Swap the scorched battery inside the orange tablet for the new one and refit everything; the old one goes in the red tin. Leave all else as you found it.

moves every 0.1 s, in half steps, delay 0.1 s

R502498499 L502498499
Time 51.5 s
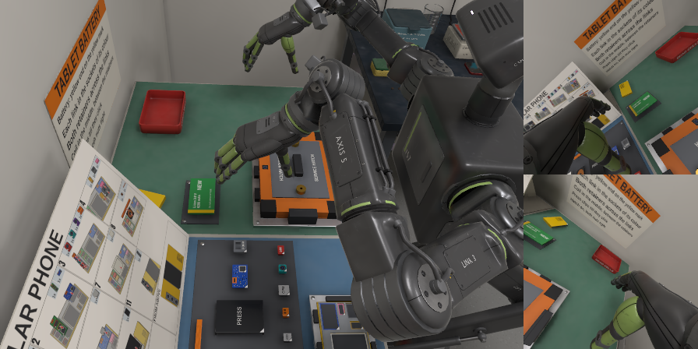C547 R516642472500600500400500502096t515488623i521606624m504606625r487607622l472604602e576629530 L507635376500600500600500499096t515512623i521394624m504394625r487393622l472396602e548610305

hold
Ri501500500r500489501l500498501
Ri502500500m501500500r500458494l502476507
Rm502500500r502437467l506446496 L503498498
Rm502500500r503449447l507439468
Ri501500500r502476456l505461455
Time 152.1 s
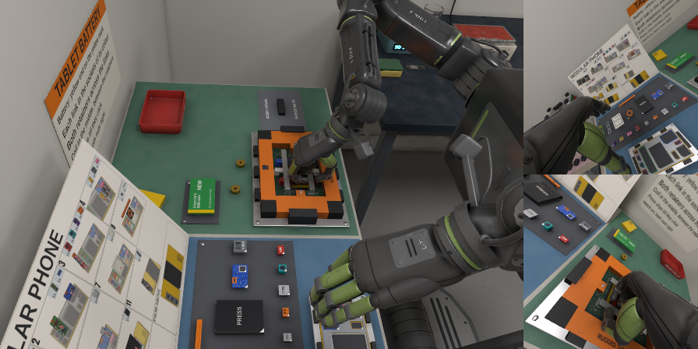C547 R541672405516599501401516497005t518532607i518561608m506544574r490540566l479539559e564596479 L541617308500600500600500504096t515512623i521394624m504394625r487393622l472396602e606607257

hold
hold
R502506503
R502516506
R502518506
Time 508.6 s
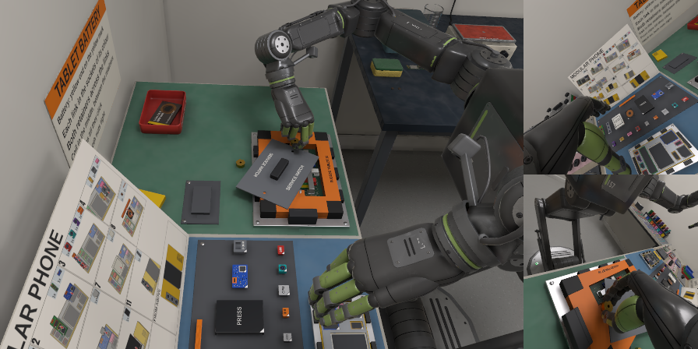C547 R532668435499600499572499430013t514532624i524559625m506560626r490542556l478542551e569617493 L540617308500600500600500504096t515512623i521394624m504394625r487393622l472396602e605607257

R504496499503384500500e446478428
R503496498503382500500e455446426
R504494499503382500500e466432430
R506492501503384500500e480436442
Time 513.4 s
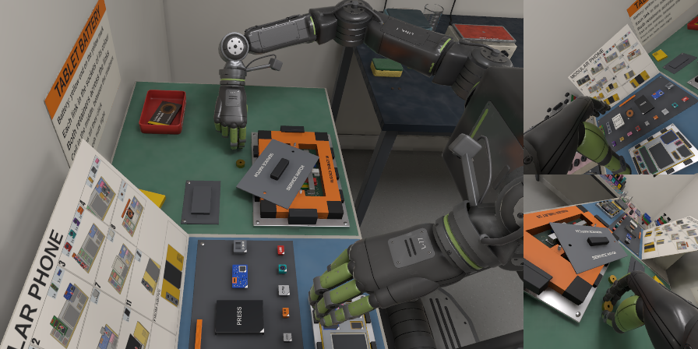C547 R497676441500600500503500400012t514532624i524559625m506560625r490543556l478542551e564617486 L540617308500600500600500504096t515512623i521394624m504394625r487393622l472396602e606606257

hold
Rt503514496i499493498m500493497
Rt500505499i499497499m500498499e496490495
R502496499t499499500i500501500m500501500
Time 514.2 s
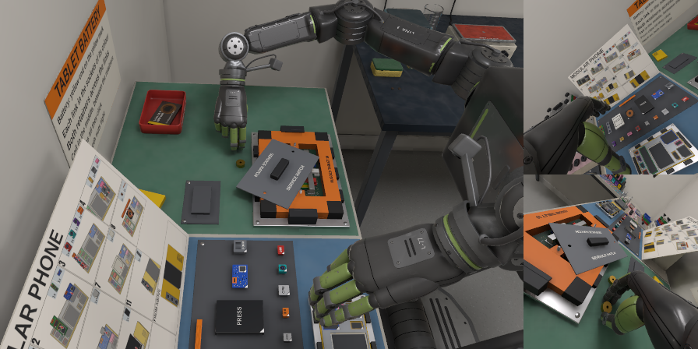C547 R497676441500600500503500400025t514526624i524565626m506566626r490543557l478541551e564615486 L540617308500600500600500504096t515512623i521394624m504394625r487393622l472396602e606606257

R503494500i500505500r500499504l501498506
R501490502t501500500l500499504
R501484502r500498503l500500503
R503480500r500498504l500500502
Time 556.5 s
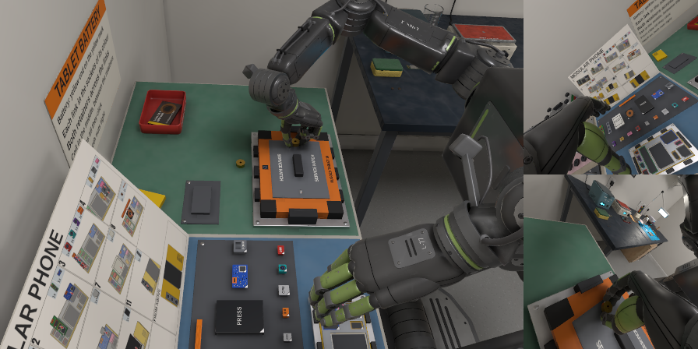C547 R533668436500600500587500549016t515529625i524560625m507559626r490540566l479539560e559604475 L541617308500600500600500504096t515512623i521394624m504394625r487393622l472396602e606606257

R500500500500570500500t502517495i498491497m499494496r500500497l501500497e509504518
R501500502500600500500t502515496i498492498r500500497l501500497
R501498502500612500500i498491497m500494498r500500497l501500497
R501498502500616500500t503515496i498490497m500493498r500500497e538506562
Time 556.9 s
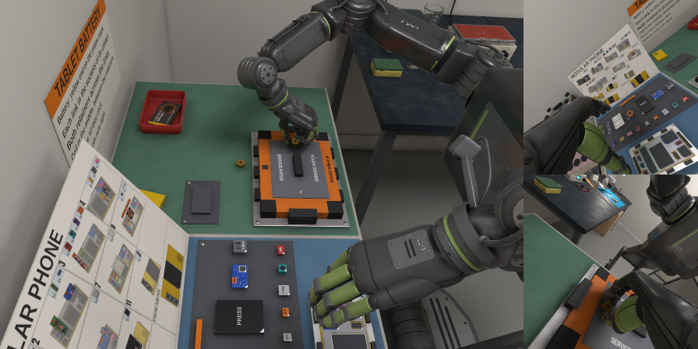C547 R533668435500600500599500484013t514531624i524560626m506559624r490540563l479539556e562606482 L540617308500600500600500504096t515512623i521394624m504394625r487393622l472396602e606606257

R501498502500616500500t503517494i498489496m500493497r500500497l500500498
R501498502501616502500t503519494i498488496m500492496r500500497l500500498e563498575
R500498503501616502500l500500498
R500498503498614501500r500501497l500501498e575498568
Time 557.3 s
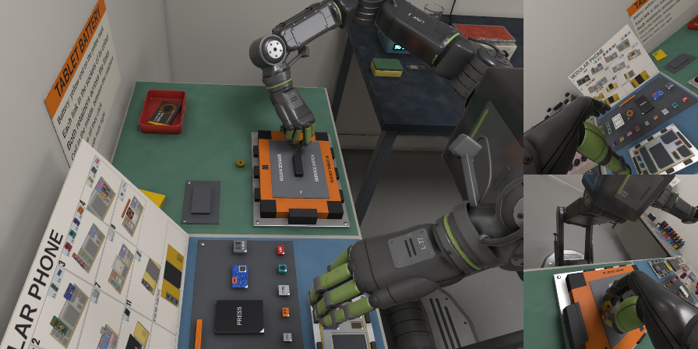C547 R533668435501600501550501413013t514532624i525560626m507559625r490540559l479539554e575606498 L541617308500600500600500504096t515512623i521394624m504394625r487393622l472396602e606606257

R500498503498612501500l500501498
R501498502500606503500e571488546
R501498502500590503500
R501498502498576501500t504519494r499501499l500501499
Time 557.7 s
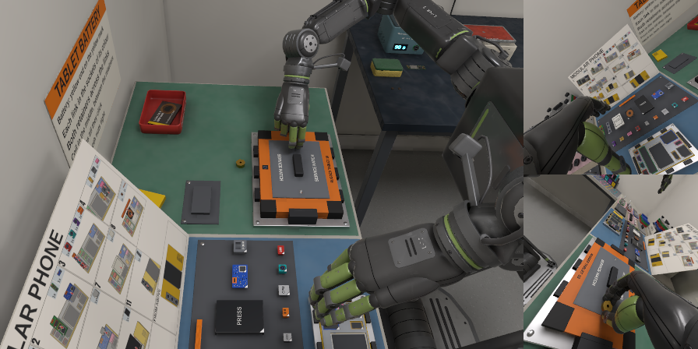C547 R532668435500600500474500403013t514532624i525560626m507559625r490541557l479540552e590604508 L541617308500600500600500504096t515512623i521394624m504394625r487393622l472396602e606606257

R501498502500568500500t504517495m499493497e529474508
R501498502500564500500t504515495i497489496l500501499
R503498500502562499500t503513496i497490496m499495498r500502499e514490505
R503500500502562499500e506514508
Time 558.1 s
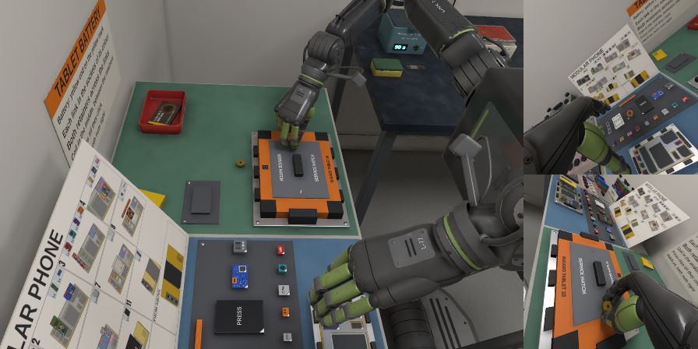C547 R532668436500600500431500427013t514531624i524560626m506559625r490542556l478541551e595600510 L540617308500600500600500504096t515512623i521394624m504394625r487393622l472396602e606606257

R501500502500562500500t503515495i498489496m500494498e496526505
R502498503500568500500t504518494e487534503
R502500503502580499500t504519494i498488496m500493497e467530490
R501500502502588499500m499492497
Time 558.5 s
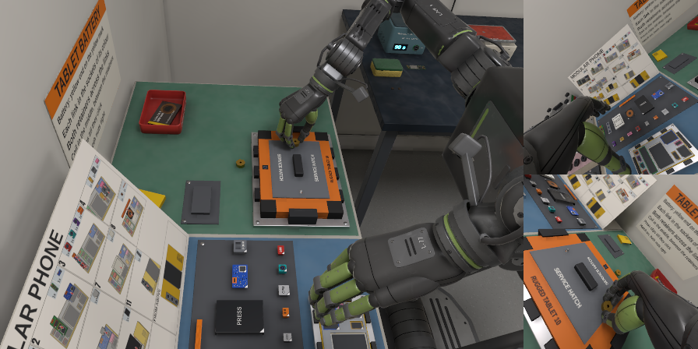C547 R533668436501600500404501472013t514532624i525560626m507559625r490543556l478542551e592606510 L540617308500600500600500504096t515512623i521394624m504394625r487393622l472396602e606606257

R501500502500598500500i497487495
R501500502500606500500
R501500502502612499500e408474417
R501500502502616499500
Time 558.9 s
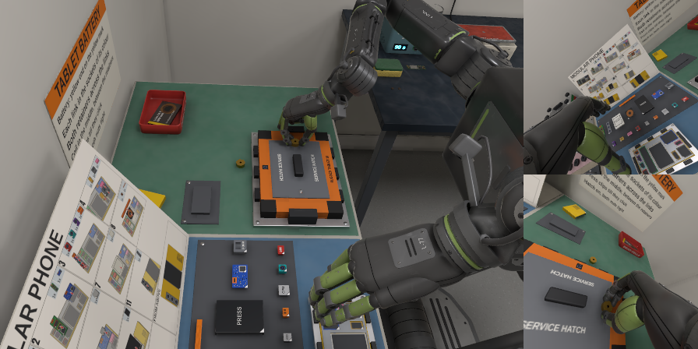C547 R533668436500600499412501547013t515531624i524559625m506558625r490543556l478542551e575602497 L541617308500600500600500504096t515512623i521394624m504394625r487393622l472396602e606606257

R503500500502618499500e427478405
R504500502502616499500e446460408
R504500502502616499500e463448413
R503498500502612499500e475454426
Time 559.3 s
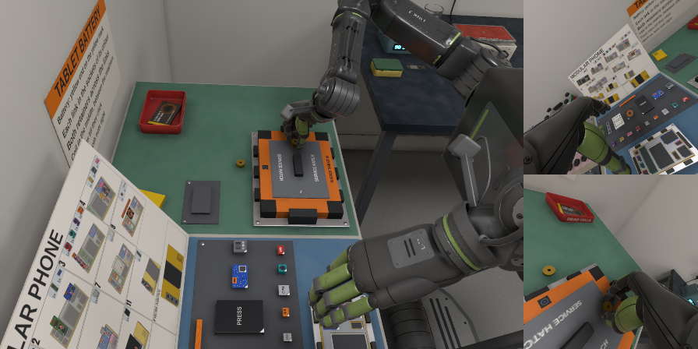C547 R533668436500600500481500598013t514531624i524559625m506558625r490543556l478542551e563595477 L540617308500600500600500504096t515512623i521394624m504394625r487393622l472396602e606606257

R503498500500576500500e488470451
R501498502500530500500
hold
Rt503518494m500495498
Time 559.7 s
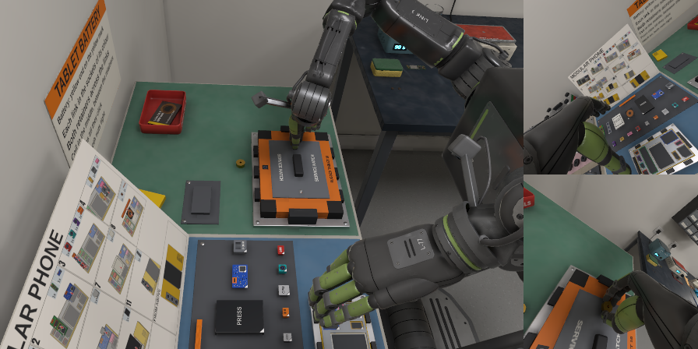C547 R533668436500600501515499599013t515531624i524559625m506558625r490543556l478542551e561591471 L540617308500600500600500504096t515512623i521394624m504394625r487393622l472396602e606606257

Rt502512497i498492497m500498499
Rt501505499i499496499m500499500
Rt500499500i500501500m500501500
R501498502498488501500t500497500i500502500m500502500
R501500502498472501500t500496500i500504500m500504500
R501500502500442500500t500495500i500506500m500507500r500498504l500499503
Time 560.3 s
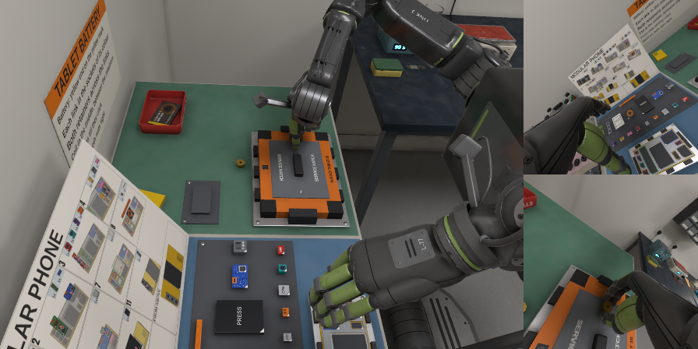C547 R533668436500600500508500600018t514529624i524562626m506560625r490543556l478542551e562591472 L540617308500600500600500504096t515512623i521394624m504394625r487393622l472396602e606606257

R501498502500410500500t501498500
R502498503498396501500t501500500r500498507l501498506e537486555
R502498503498394501500i499501500l500499504
R501498502500394500500t500501500l500500503
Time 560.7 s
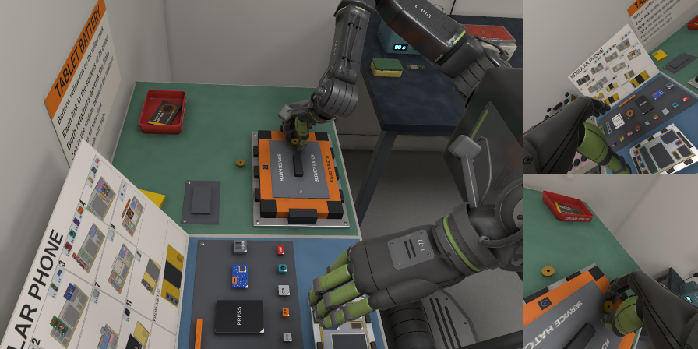C547 R533668436500600500444500583026t515526624i524567626m506567625r490541562l478540555e569589483 L540617308500600500600500504096t515512623i521394624m504394625r487393622l472396602e606606257

R501498502500392500500r500500502l500500502e565538597
R501498502498392501500r500500502
R501498502498394501500r500500502
R501496502498404501500l501500501e577530564
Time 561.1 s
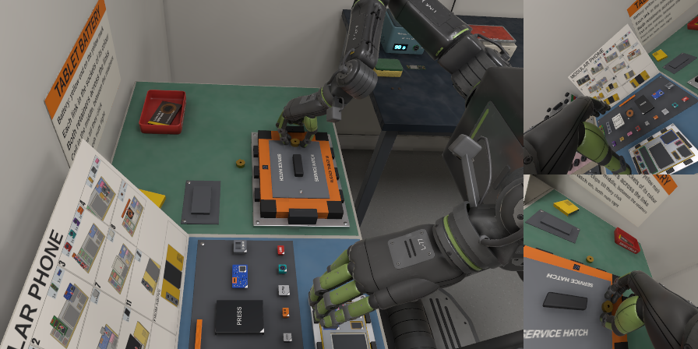C547 R533668436501600500401501516026t515527624i523567626m506567625r490541565l478539558e585597503 L540617308500600500600500504096t515512623i521394624m504394625r487393622l472396602e606606257

R501498502498414501500
R500498500500420500500l501500501
R498498501500426500500
R498498501498434501500
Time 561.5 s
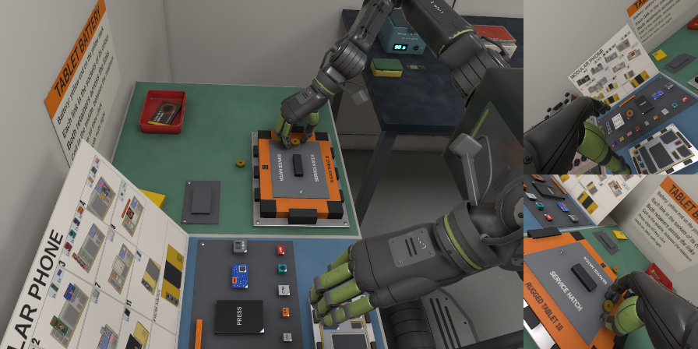C547 R533668436501600501412501453026t515527624i523567626m506567625r490541566l479539559e595601510 L541617308500600500600500504096t515512623i521394624m504394625r487393622l472396602e606606257

R498498501498436501500e505528509
R498498501500432500500e492542506
R501498502500430500500e487542503
R503498500498428501500e479542496
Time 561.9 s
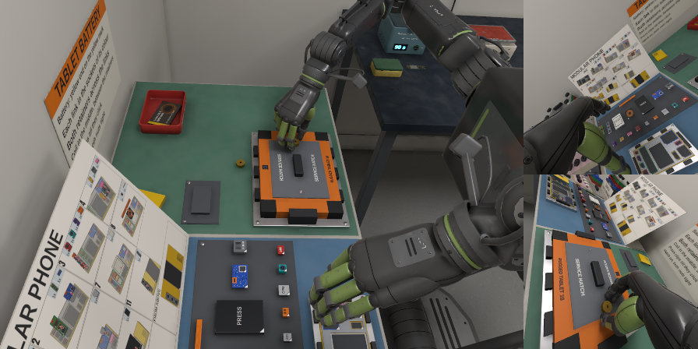C547 R532668436501600500446501416026t515527624i523567626m506567625r490541566l479539559e594609511 L541617308500600500600500504096t515512623i521394624m504394625r487393622l472396602e606606257

R503498500501416502500
R503498500501400502500
R503498498498392501500
R502500496499392498500
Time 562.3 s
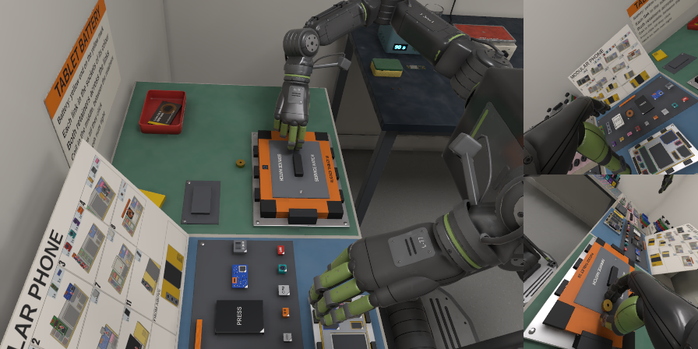C547 R533668436500600501510501401026t515527624i523567626m506567625r490541566l479539559e582614505 L540617308500600500600500504096t515512623i521394624m504394625r487393622l472396602e606606257

R503498498500392500500
R503498500501392502500e430500433
R504498502501392502500e439484431
R503498500500394500500
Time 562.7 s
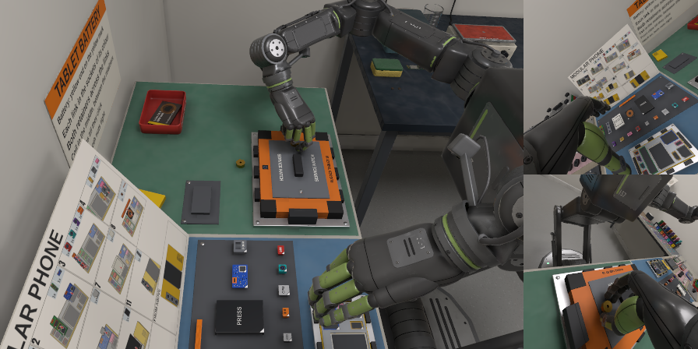C547 R533668435500600499580500440026t515527624i523567626m506567625r490541566l479539559e567614491 L540617308500600500600500504096t515512623i521394624m504394625r487393622l472396602e606606257

R503498500501394502500e455488436
R501500502501392502500e465466439
R502498503501392502500e473450442
R502498503501396502500e484444449
